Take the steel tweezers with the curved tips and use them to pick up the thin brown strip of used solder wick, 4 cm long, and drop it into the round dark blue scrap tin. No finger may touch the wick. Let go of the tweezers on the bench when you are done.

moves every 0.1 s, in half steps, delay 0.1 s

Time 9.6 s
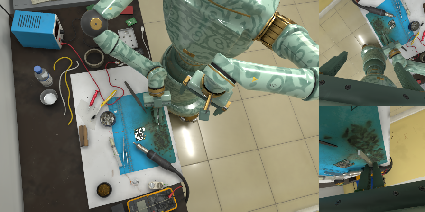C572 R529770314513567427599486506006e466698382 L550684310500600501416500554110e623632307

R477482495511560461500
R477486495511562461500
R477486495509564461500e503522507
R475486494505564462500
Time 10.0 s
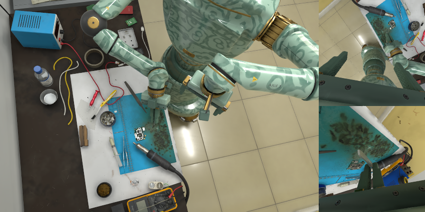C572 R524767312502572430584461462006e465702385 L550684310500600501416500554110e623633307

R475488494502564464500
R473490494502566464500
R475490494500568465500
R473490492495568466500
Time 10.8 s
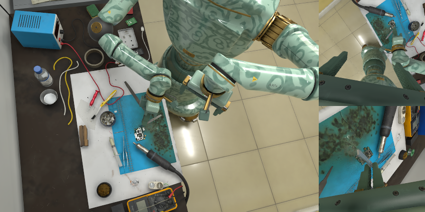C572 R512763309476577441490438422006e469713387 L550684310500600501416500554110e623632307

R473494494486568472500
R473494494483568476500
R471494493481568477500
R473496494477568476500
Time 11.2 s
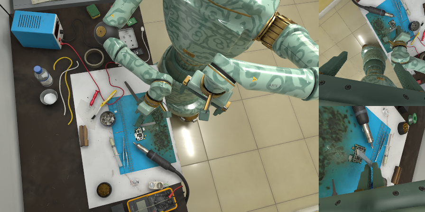C572 R506761307464578449443438446006e474720387 L550684310500600501416500554110e623633307

R473496494476570478500e530522495
R475496494474570480500e533520491
R475498494473568482500
R477500495471566483500
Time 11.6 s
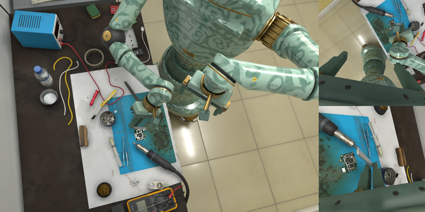C572 R500761306453577457417445493006e481725386 L550684310500600501416500554110e623632307

R476498497468566487500
R478498497466566488500
R478500497466566488500e539516490
R478502497463566490500e538512488
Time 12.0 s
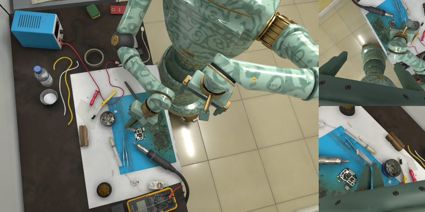C572 R495761305442574466421459546006e490730385 L550684310500600501416500554110e623632307

R480502497463564493500e540510489
R482504498462562495500e540508489
R482504498462558495500
R482506496466550498500
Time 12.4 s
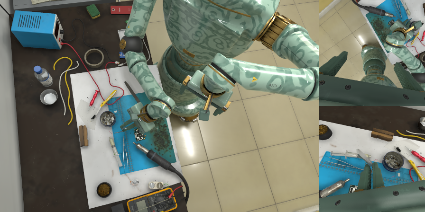C572 R491762304433571477451482585006e498732383 L550684310500600501416500554110e623633307

R486510497471540500500
R490516498480526499500
R492518500488514499500
hold
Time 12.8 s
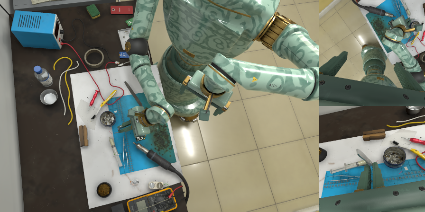C572 R488765303429568482474498596006e503732381 L550684310500600501416500554110e623633307

hold
R500500500
R500500500
hold
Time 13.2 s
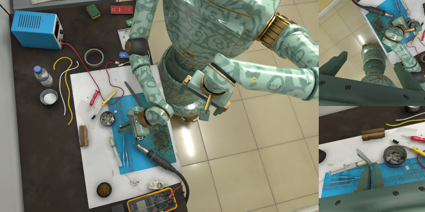C572 R487766303429568482476500597006e503733381 L550684310500600501416500554110e623633307

hold
hold
R502498500
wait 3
R497512503500502500500
R493526503500504502500
R493534503
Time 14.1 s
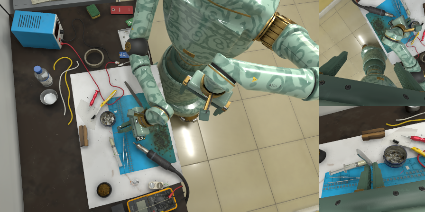C572 R487767303428568483476500597006e503733381 L550684310500600501416500554110e623633307

R498532502500502500500
R500524502
R500514502
R500508502
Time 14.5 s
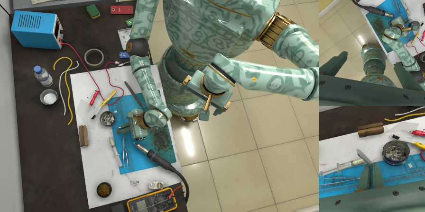C572 R486774303427567484478500598006e504733381 L550684310500600501416500554110e623633307

hold
hold
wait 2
R502500502
Re494496499
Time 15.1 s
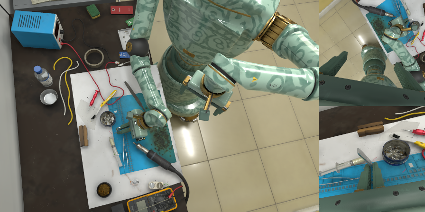C572 R486775303427567484478500598006e504733381 L550684310500600501416500554110e623633307

R502500502500500498510
R500500500500500498505
hold
hold
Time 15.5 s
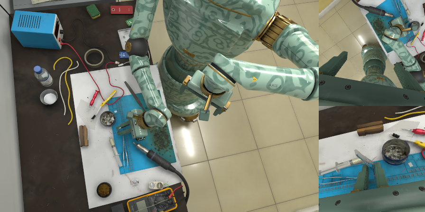C572 R486775303428568484478500598011e503732381 L550684310500600501416500554110e623633307

hold
hold
hold
hold
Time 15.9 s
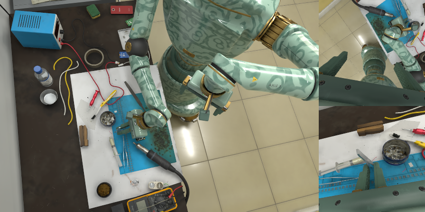C572 R486775303428568484478500598011e503732381 L550684310500600501416500554110e623632307

hold
hold
hold
hold
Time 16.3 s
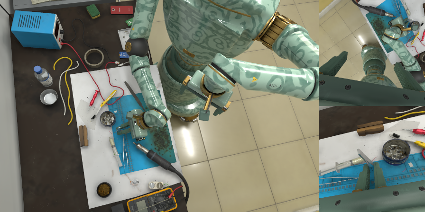C572 R486775303428568484478500598011e503732381 L550684310500600501416500554110e623632307

hold
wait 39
R502500502
hold
hold
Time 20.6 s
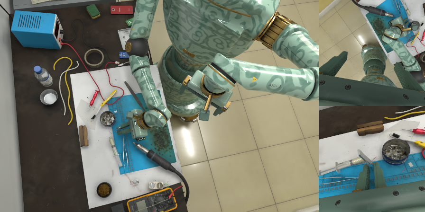C572 R486775304428568484478500598011e503732381 L550684310500600501416500554110e623632307

R500500500
hold
hold
R498500500502500492500
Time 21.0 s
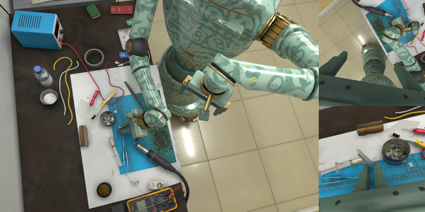C572 R486775303428568484478500598011e503732381 L550684310500600501416500554110e623632307

R496500501504500484500
R494500501504500481500
R496500501502500482500
R498500500501500488500
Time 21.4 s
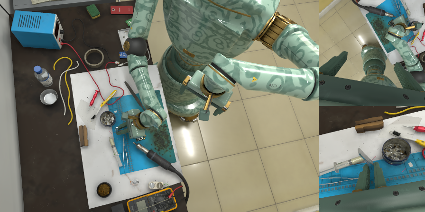C572 R485775303435574486478500598011e502732381 L550684310500600501416500554110e623632307

R500500500501500496500
hold
hold
hold
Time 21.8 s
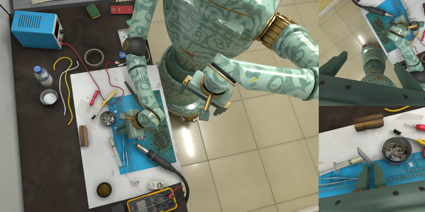C572 R485775303438578486478500598011e501731381 L550684310500600501416500554110e623632307

hold
R500496500
R500492502
hold
R499498506
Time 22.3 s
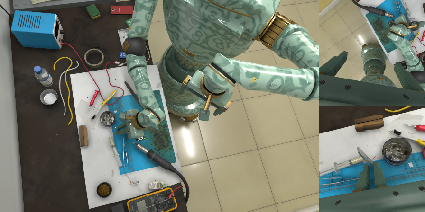C572 R485775303438578486478500598011e501731381 L550684310500600501416500554110e623632307

R501500506
R501500506
R499504504
R500506502
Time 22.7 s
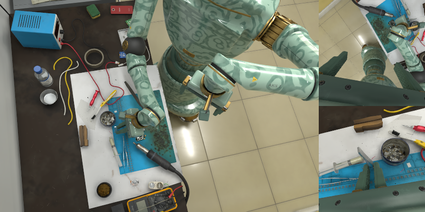C572 R485774304438577486478500598011e501732382 L550684310500600501416500554110e623632307

hold
hold
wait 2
R500500500500500500494
hold
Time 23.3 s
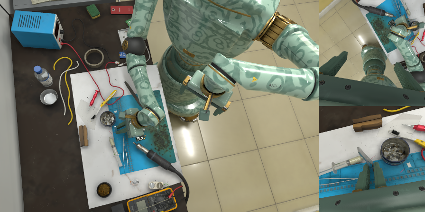C572 R485775304438577486478500598011e501732382 L550684310500600501416500554110e623632307

hold
hold
hold
hold
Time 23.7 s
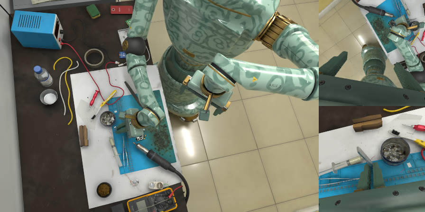C572 R485775304438577486478500598007e501732382 L550684310500600501416500554110e623632307

R502488502
R502476502
R500464500
R500458500
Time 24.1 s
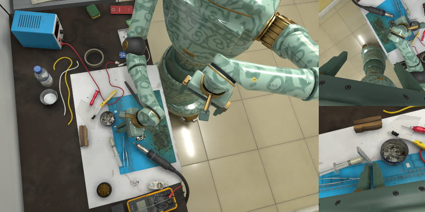C572 R485774304438578486478500598007e501733382 L550684310500600501416500554110e623633307

R500460500
R500468500e497494495
R500480500
hold
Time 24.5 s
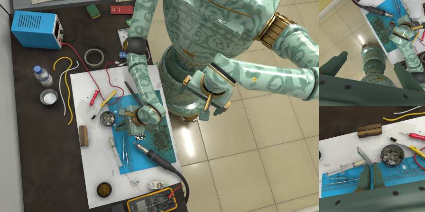C572 R485765304439578486478500598007e501732381 L550684310500600501416500554110e623633307

hold
hold
R488494516499500504500
R472490533498500508500
R459494546498500510500
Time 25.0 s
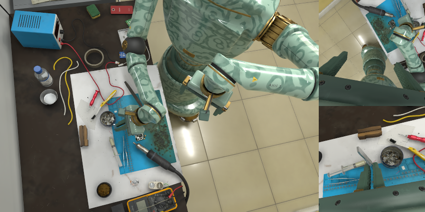C572 R484764305438577486478500598007e500732382 L550684310500600501416500554110e623632307

R453500551497500512500
R461516544497500512500e465520543
R472534531500500508500e470510532
R484542517501502504500
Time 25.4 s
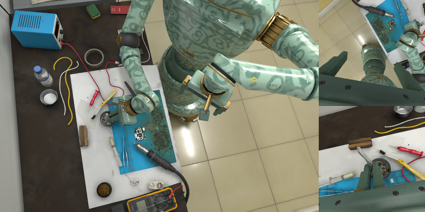C572 R475765315432572484478501597007e493738392 L550684310500600501416500554110e623633307

R494542507500502502500
R502534502
R502524500
hold
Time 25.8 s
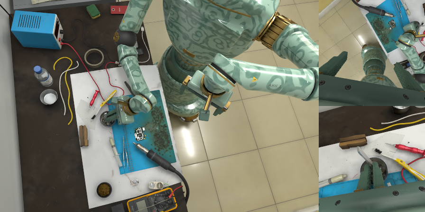C572 R473773317430570485478500598007e491739394 L550684310500600501416500554110e623633307

hold
hold
hold
R502500500
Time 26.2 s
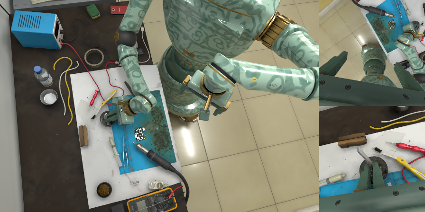C572 R473774317430570485478500598007e492739394 L550684310500600501416500554110e623633307

hold
R502500500500500498504
hold
R500500502500500498500
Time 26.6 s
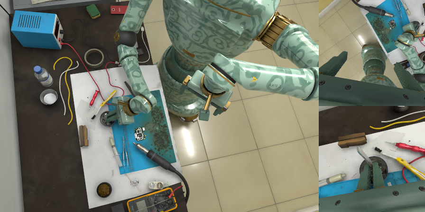C572 R473775317430570485478500598011e492739394 L550684310500600501416500554110e623633307

R498498502503500488500
R496500499503500478500
R496498499502500482500
hold
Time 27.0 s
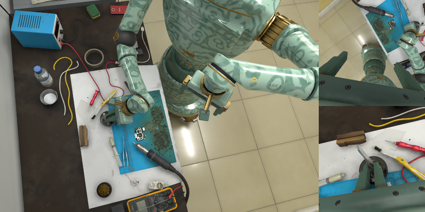C572 R473775317434574486478500598011e491739394 L550684310500600501416500554110e623632307

R500496500
R500492500
R500488500
R502486502
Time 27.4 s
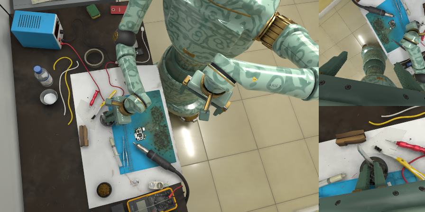C572 R472774317439578486478500598011e491738394 L550684310500600501416500554110e623633307

hold
R502496500
Re494496499
R500498500500500500494
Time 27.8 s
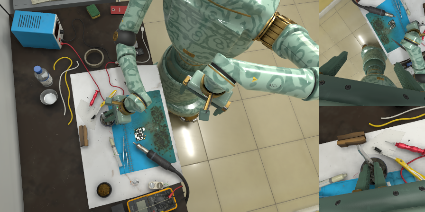C572 R473772317439578486478500598011e491739394 L550684310500600501416500554110e623633307

hold
hold
hold
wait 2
R502480500
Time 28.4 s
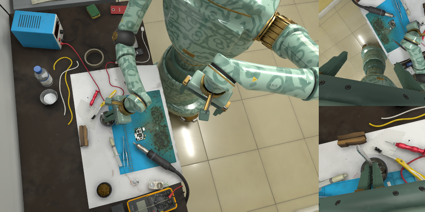C572 R472772317439578486478500598006e490738394 L550684310500600501416500554110e623633307

R504456501
R514434501502498500500
R524426501504496501500
R527442500508486502500e520498486
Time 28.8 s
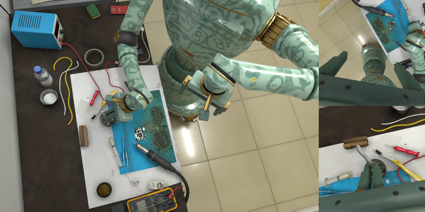C572 R474762317439578486477500597006e492738393 L550684310500600501416500554110e623633307

R525464500514474501500e501496494
R525478500520460501500
R527482498524450501500
R529486498526442502500
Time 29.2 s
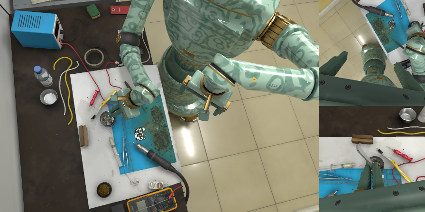C572 R480755317442579481456489589006e494738391 L550684310500600501416500554110e623633307

R529488498530436505500e466488507
R529492498529432507500
R527494498529432507500
R529496498527432508500
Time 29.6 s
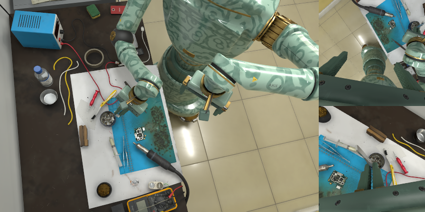C572 R486753316449582472422470554006e488736392 L550684310500600501416500554110e623633307

R533494499524430512500
R533496499522430513500e457474507
R533498499522430513500
R533500497521430515500
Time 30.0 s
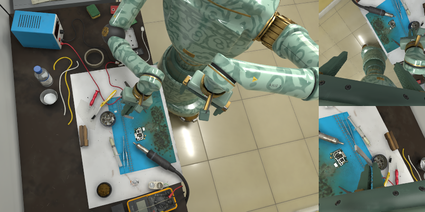C572 R493752316458583462410456503006e480732393 L550684310500600501416500554110e623633307

R535502498518430519500
R537502498516430520500
R535502500515430522500
R535504500513430524500
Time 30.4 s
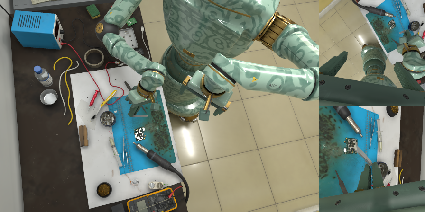C572 R501752316468583454429447454005e474727394 L550684310500600501416500554110e623633307

R535506500511430525500
R537508500509430525500
R537508500508430527500
R535510500505432530500
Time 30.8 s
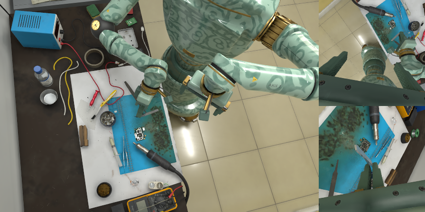C572 R509754316479581446472442423005e470723395 L550684310500600501416500554110e623633307

R533510497503432531500
R535512500501432531500
R533512499501432533500
R531514501498434534500
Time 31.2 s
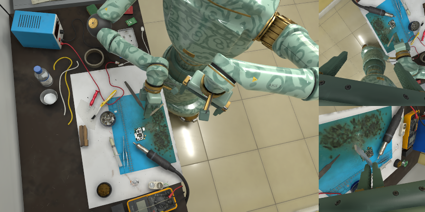C572 R515756316488579439519442421005e467720395 L550684310500600501416500554110e623633307

R531514499496434534500
R531516501494434536500
R529516500492436537500
R527516500491436539500
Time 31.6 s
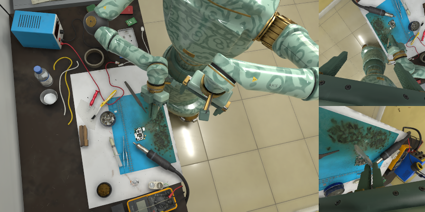C572 R522760316500574433572453449005e464716395 L550684310500600501416500554110e623633307

R525516500489438540500e490472491
R522520501487440540500
R522522501485442540500
R522524501485448538500
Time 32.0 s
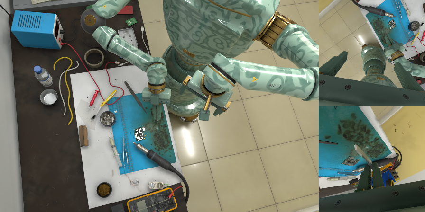C572 R528764316511569428597476492005e463711393 L550684310500600501416500554110e623632307

R520526501487456532500
R518530500488468524500
R516536502492478517500
R514542503496488507500
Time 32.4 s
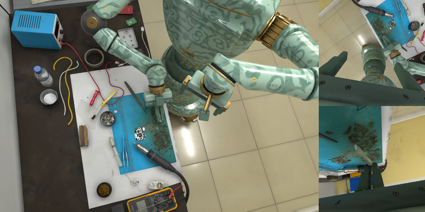C572 R532770316518564425598498522005e463710392 L550684310500600501416500554110e623632307

R508542502
R504534501
R502524500
R500512502
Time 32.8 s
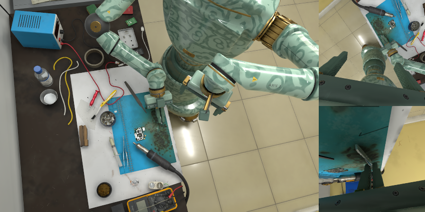C572 R533778316519564425597500525005e466715392 L550684310500600501416500554110e623632307

R500506502
hold
hold
hold
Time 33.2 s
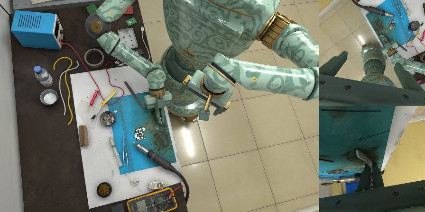C572 R533779316519563425597500525006e467716392 L550684310500600500416500554110e623632307

R500506502502500500518
hold
hold
hold
R500502502
